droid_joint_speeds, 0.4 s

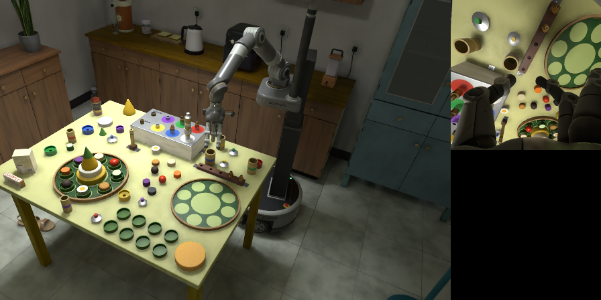R joints -56 43 18 78 -31 68 -46, 309 612 1082, -1 6 -100, -21 98 6, 39, tips 0 -32 175, 30 122 159, 0 30 178, -30 124 157. Torso joints 872. Base. Camera -55 2080 2133, 16 -78 -60, -96 -25 8

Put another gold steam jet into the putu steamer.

[-0.30, 0.22, -0.04, 0.04, 0.00, -0.31, 0.47, 0.74, 0.000, 0.000, 0.000, 0.000, 0.000, 0.000, 0.000, 0.000, 0.000, 0.000, 0.000, 0.000, 0.000, 0.000, 0.000, 0.000]
